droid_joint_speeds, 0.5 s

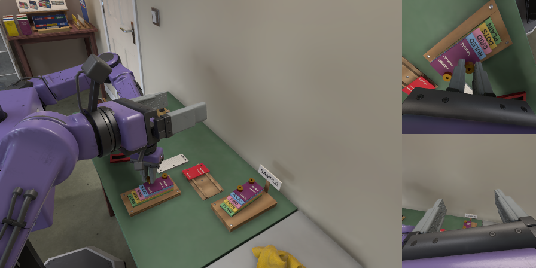R joints 115 100 117 134 78 57 0, 427 -296 488, 93 35 -7, 36 -91 20, 94. L joints 103 15 78 103 73 95 -68, 402 -34 74, 0 0 -100, -82 58 1, 19. Torso joints 664. Base. Camera 312 -662 708, 32 74 -59, 93 -37 4

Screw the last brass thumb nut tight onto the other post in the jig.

[0.00, 0.00, 0.00, 0.00, 0.00, 0.00, 0.00, 0.00, -0.03, -0.01, -0.02, -0.01, -0.02, -0.03, 0.02, 1.00, 0.000, 0.000, 0.000, 0.000]
